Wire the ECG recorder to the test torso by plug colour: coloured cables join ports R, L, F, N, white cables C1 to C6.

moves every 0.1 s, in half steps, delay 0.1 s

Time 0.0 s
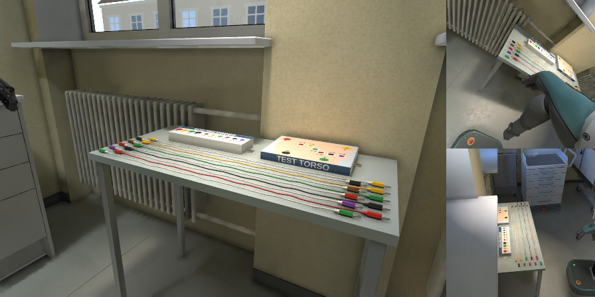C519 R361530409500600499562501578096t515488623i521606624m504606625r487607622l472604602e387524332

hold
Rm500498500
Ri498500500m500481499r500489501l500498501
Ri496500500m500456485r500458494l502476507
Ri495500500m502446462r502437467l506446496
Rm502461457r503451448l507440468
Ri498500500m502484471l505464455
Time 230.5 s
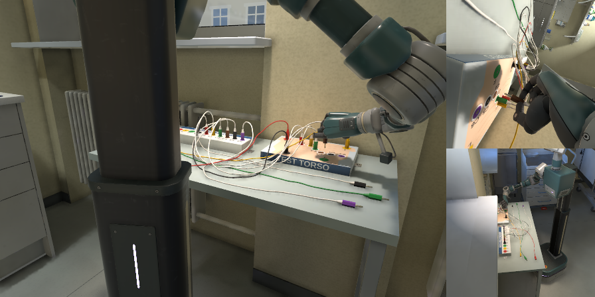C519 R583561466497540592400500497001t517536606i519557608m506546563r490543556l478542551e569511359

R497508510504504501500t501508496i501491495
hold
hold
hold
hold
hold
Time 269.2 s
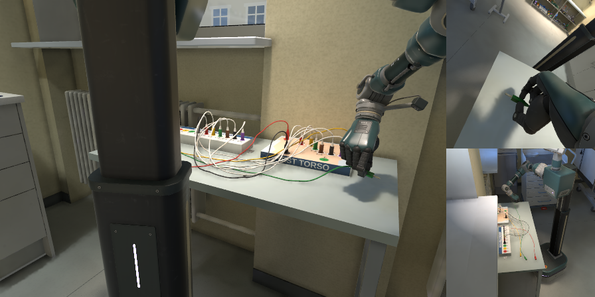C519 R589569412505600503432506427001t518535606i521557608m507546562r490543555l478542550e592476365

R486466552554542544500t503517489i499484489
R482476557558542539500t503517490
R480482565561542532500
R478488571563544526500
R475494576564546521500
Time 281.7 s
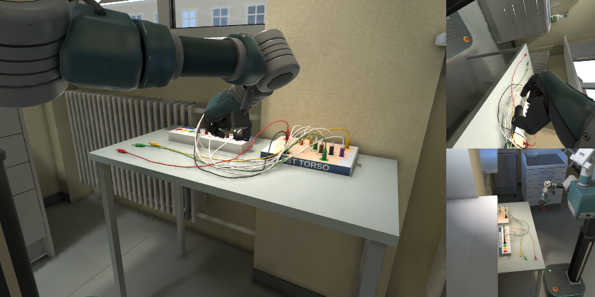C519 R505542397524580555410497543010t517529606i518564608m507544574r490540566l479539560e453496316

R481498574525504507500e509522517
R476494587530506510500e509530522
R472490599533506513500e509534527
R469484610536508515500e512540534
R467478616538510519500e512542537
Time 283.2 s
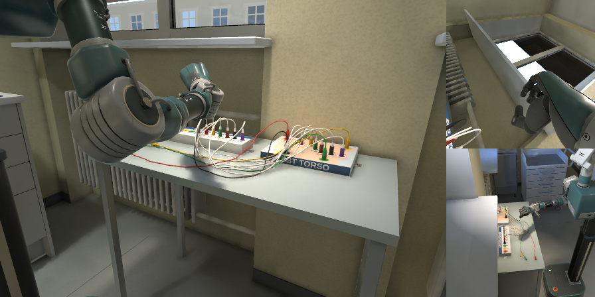C519 R477522481510533594454418534010t517529606i518564608m507544574r490540566l479539560e466523352

R406482597489492544500e539514580
R402490586481488541500e547504581
R400500572474482538500
R399512556466480532500
R403522542459480527500
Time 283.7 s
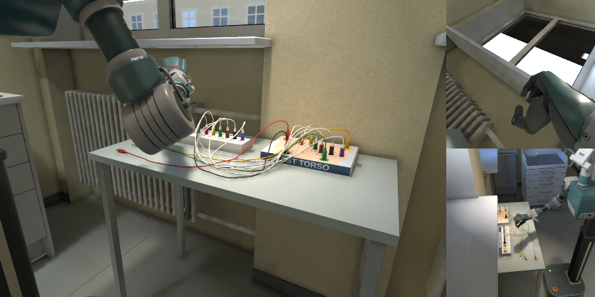C519 R453520503488546588482412544010t517529606i518564608m507544574r490540566l479539560e477524372

R411534525455480523500e564466571
R423544509451480518500e563458566
R435554493449482511500
R449560481446486504500
R462566471447490500500
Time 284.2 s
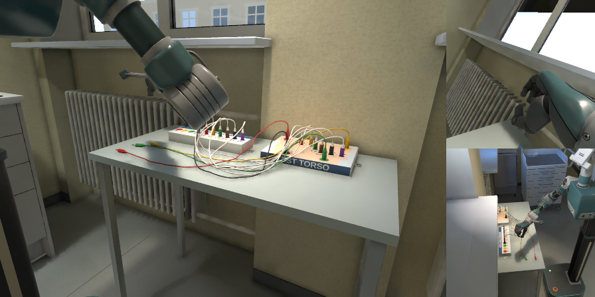C519 R432532505467573560486433573010t517529606i518564608m507544574r490540566l479539560e491515388

R475566463450492497500e547446544
R488564456452494494500e545444540
R501558453453496492500e540446533
R506554452457498490500e532454527
R511546453462500491500e527456523
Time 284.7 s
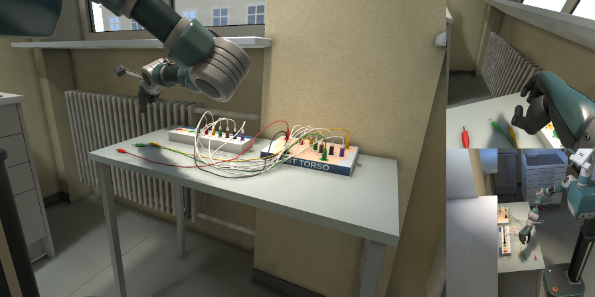C519 R429548494468592523481470593010t517529606i518564608m507544574r490540566l479539560e501503396

R514538455467500490500e524462518
R515532461472500491500e519468515
R514526468476500492500e514474511
R511518476482502494500e511478508
R508510483488502496500
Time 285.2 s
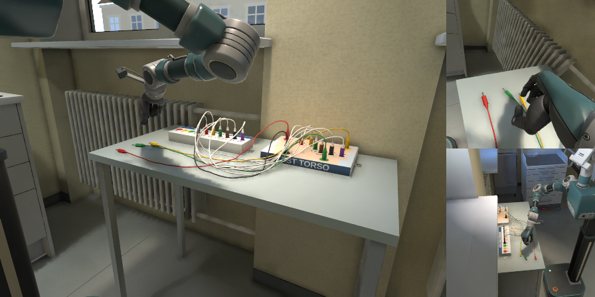C519 R433557483475597499480496598010t517529606i518564608m507544574r490540566l479539560e505496400

R503506490
hold
R497500498
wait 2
R497498500498500499500
hold
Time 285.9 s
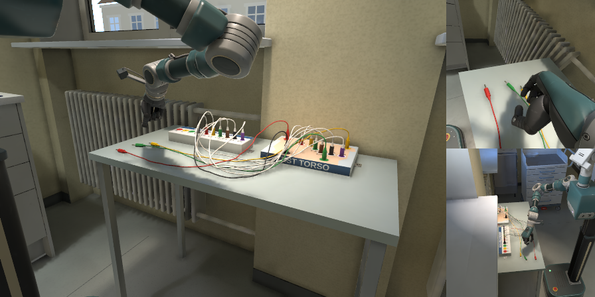C519 R434558481476597496481500598010t517529606i518564608m507544574r490540566l479539560e505495400

R496502502
R491508508500498500500
R486516522501496498500
R478528539501492498500
R471540551501490498500
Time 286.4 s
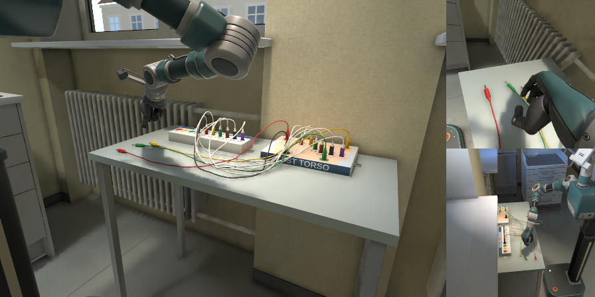C519 R433561484477597495479500598010t517529606i518564608m507544574r490540566l479539560e503497405

R466548557500490500500
R469552554500492500500
R474550543501494498500
R481546531
R487538520
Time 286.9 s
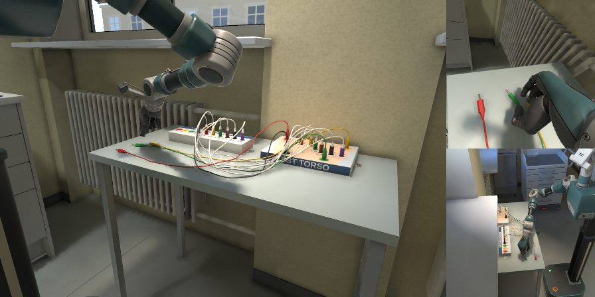C519 R426573497477597493471500596010t517529606i518564608m507544574r490540566l479539560e494502418

R492530514500500500500
R493520510
R494512505
hold
hold
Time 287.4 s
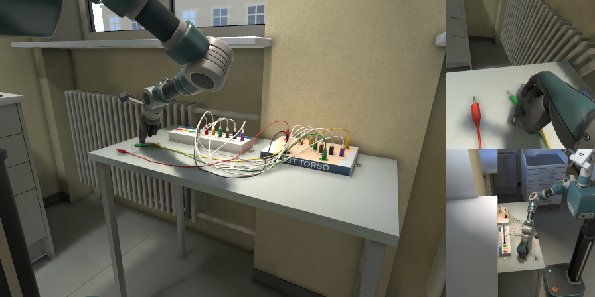C519 R425579500477597493471500596010t517529606i518564608m507544574r490540566l479539560e492505420

hold
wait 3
R498500496
hold
hold
R497498500
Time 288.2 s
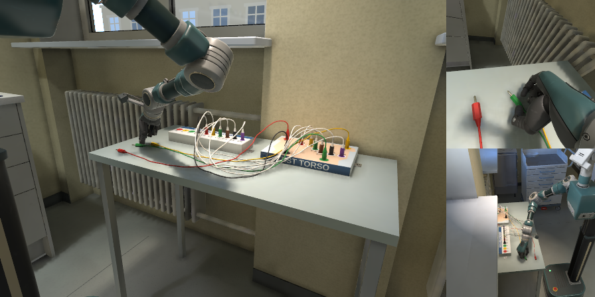C519 R425579499477597493471500596010t517529606i518564608m507544574r490540566l479539560e492505419

hold
R497502500
R497510500
R496516499
R496520499
R497518500
R498514499
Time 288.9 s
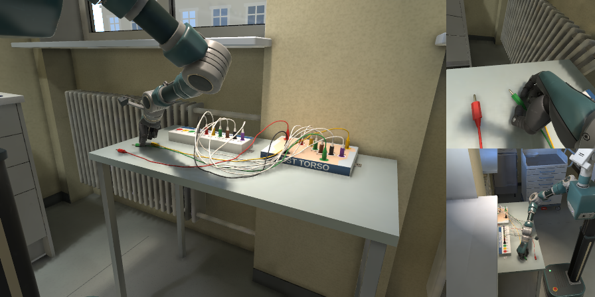C519 R424583500477597493471500596010t517529606i518564608m507544574r490540566l479539560e490506420

R498510499
Re500496503
hold
hold
hold
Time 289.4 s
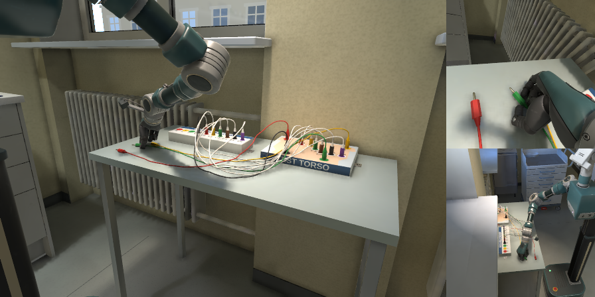C519 R425584500477597493471500596009t517530606i518564608m507544574r490540566l479539560e490506420

Rt500502500i500498500
Rt500505500i500495500
hold
Ri500495500
Rt501503498i501495497m500500499r500500499l500500499
Rt501510494i502489493m500500497r500500497l501500497
Rt502516490i503484489
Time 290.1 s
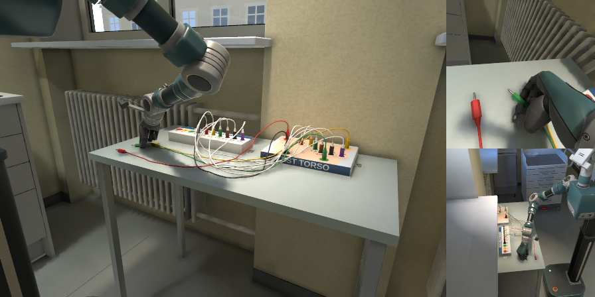C519 R425584500477597493471500596001t518534605i519558606m507544573r490540565l479539559e490506420

Ri503486492m500500497r500500497l501501497
Rt503516492i503485492m500500497r500500497l501500497
Rm500500497r500500497l500500498
Rt503516491i503484491m500500497r500500497l500500498
Rm500500497r500501497l500500498
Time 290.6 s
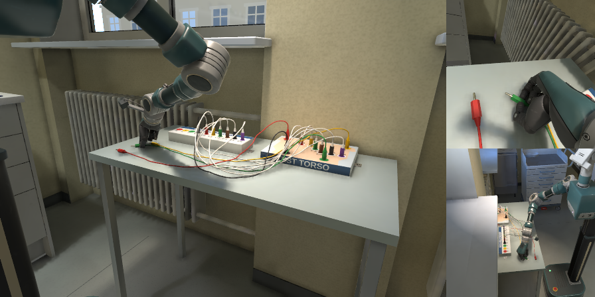C519 R424584500477597493471500596000t518536605i519557607m507544568r490540560l479539554e490506420

hold
Rm500500497r500501498l500501498
hold
R498496499
R498490499m500501498r499501499l500501499
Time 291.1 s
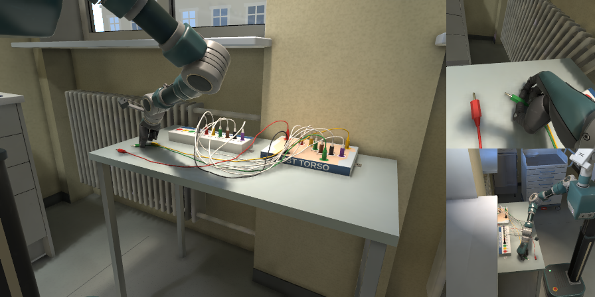C519 R425584500477597493471500596000t518536606i519557607m507544564r490541557l479540552e490506420

R504478501501502496500
R510466503502504491500
R519454505503508480500
R528446509505512466500
R536442515508516450500
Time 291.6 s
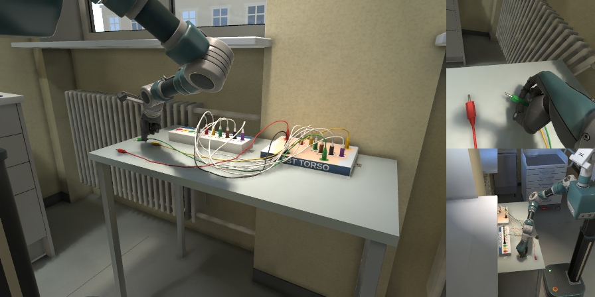C519 R429575501490599496476502597000t518536606i519557607m507545563r490542556l478541551e492504419

R543442520510520437500e489490534
R549444525512522428500e480488550
R554450528513520427500e475488556
R564458531513514427500e473486555
R573466536511506426500e478482549
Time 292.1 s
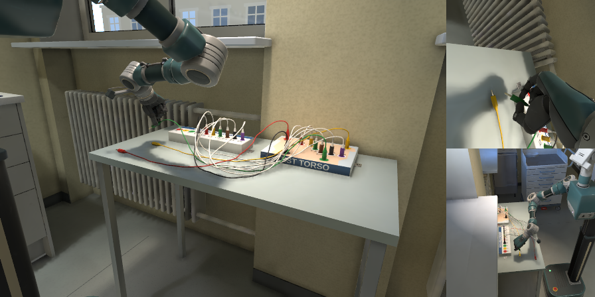C519 R445562507545589503493500600000t518536606i519557607m507545563r490542556l478541551e488502429

R584478539510496424500e484478541
R587488541509490426500e490478533
R585498540507486435500e495482524
R578506537507486445500e496490515
R559514528505490461500e496498509
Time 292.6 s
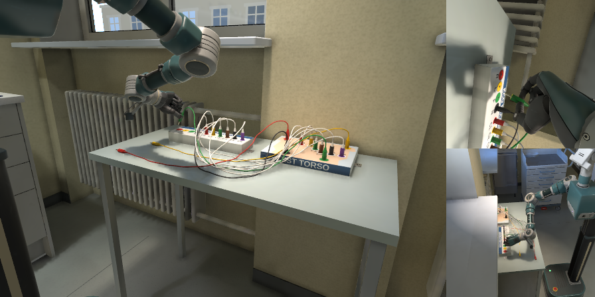C519 R468557517586549513486499599000t518536606i519557607m507545563r490542556l478541551e485497437

R541518519502494474500e492502507
R524514511501496486500
R514510505
R504506501501498498500
hold
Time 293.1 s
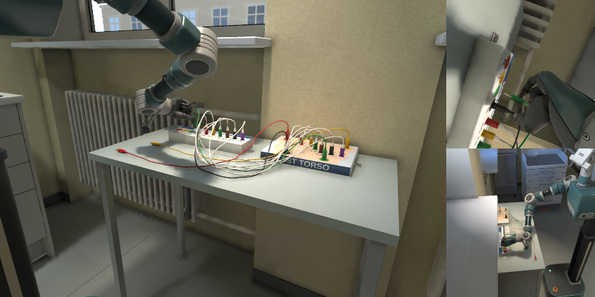C519 R475560521591538517482500598000t518536606i519557607m507545563r490542556l478541551e484498437

hold
hold
R494504498499500492500
R491506498499500484500
R487510497499500479500
R485508496499500479500
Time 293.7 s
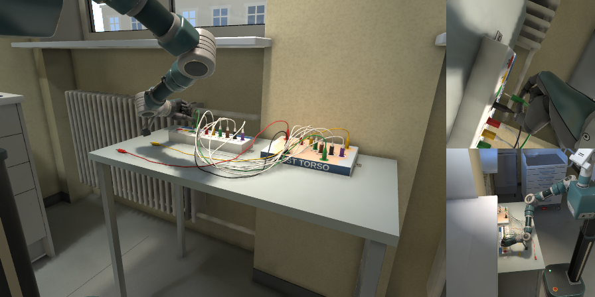C519 R474561520593532517482501598000t518536606i519557607m507545563r490542556l478541551e481500439

R491510496499500484500
R494510498
R498510499500500497500
R496510499
R494508498
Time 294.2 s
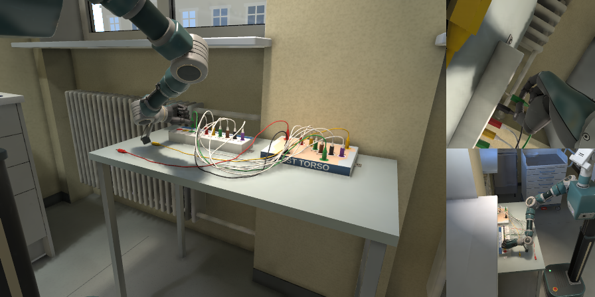C519 R473564520596523517482504598000t518536606i519557607m507545563r490542556l478541551e478502440

R494506498
R494504498t503517490r500501499l500501500
hold
R496502499
hold
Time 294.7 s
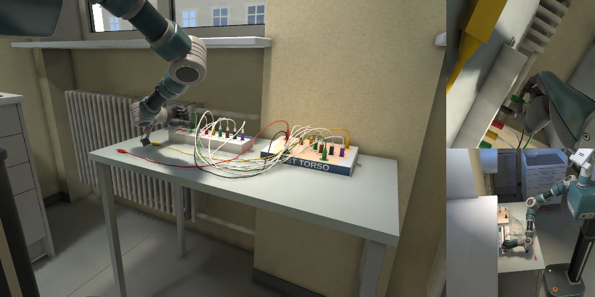C519 R473564520596523517482504598000t518536606i519557608m507545563r490543556l478542551e477503440

hold
R497504498502500501500t504521485i504480485
R497508498t504522484
R498510496502500501500t505524483i505477484
R498514496500500503500
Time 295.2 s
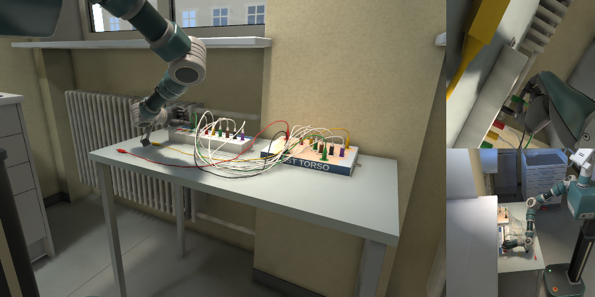C519 R473565520596523517482503598000t517536606i518557608m507545563r490543556l478542551e477503439

R498516496
R499518494
R499522492
R497526490
R498528489t504524483i505477482
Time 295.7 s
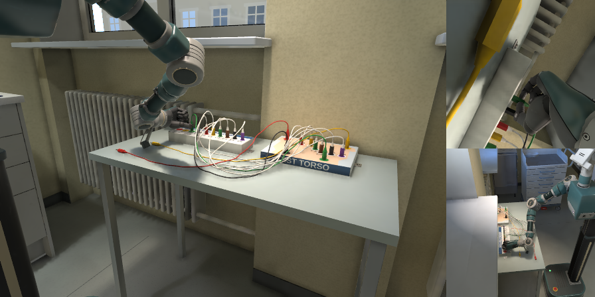C519 R472567519596524517482501598000t517536606i518557609m507545563r490543556l478542551e476504439

R498524489
R498522489
hold
hold
hold
R498500499500500500500
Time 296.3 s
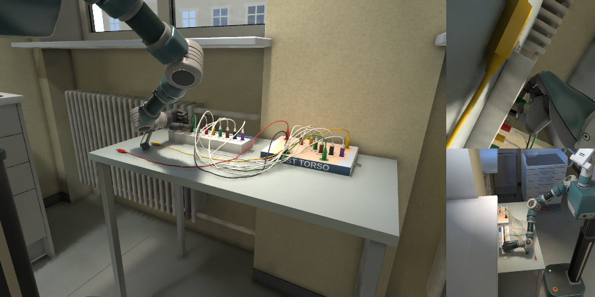C519 R472568519596524517482501598000t515537606i518557609m507545563r490543556l478542551e475505439

hold
hold
hold
R497498498500500500500
hold
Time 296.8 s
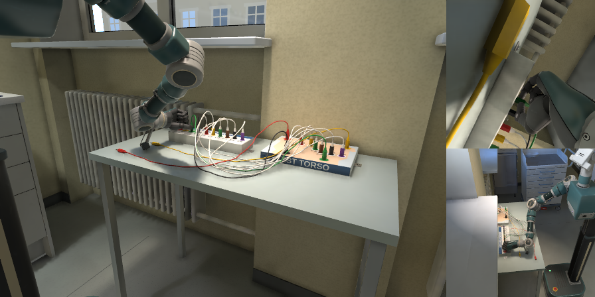C519 R472568519595524517482500598000t515536606i519557609m507545563r490543556l478542551e476505439

hold
hold
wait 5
R499508494498500499500t503515491i503484490
R500516490497500498500t500503499i500497499
R500516490t500499500i500501500
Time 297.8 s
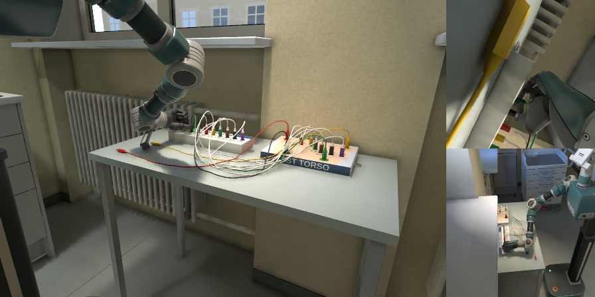C519 R472568519596524517482500598000t515536606i518557609m507545563r490543556l478542551e476505439

R500512493t501498500i501501500
R501500498t501496500i501500499
R500494500t500496500i500501499
R497492500t500494501i499506499m500499503r500499502l500499502
R492490501503500500500t501496501i499506499m500499507r500499504l500499503
